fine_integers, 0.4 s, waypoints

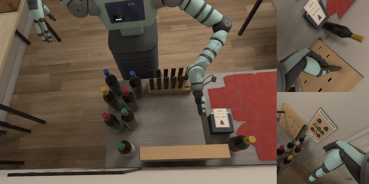R 329 -236 687, 0 0 -100, 100 0 0, 81, tips 13 -10 103, 18 89 104, 3 90 105. L 570 344 304, 96 -1 27, -27 -6 96, 5, tips 13 -28 105, 18 -46 106, 3 -45 105. Base. Camera 797 129 1140, -39 -10 -91, 2 99 -12
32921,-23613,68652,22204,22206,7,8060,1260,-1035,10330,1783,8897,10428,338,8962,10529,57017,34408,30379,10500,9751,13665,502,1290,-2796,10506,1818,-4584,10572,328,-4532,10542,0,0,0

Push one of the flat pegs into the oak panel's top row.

32866,-23621,68662,22201,22204,5,8060,1258,-1031,10331,1784,8896,10429,337,8960,10529,57798,34560,30527,10586,9791,13468,0,1440,-4046,10106,1718,-3934,10322,336,-4216,10443,2,-22,1
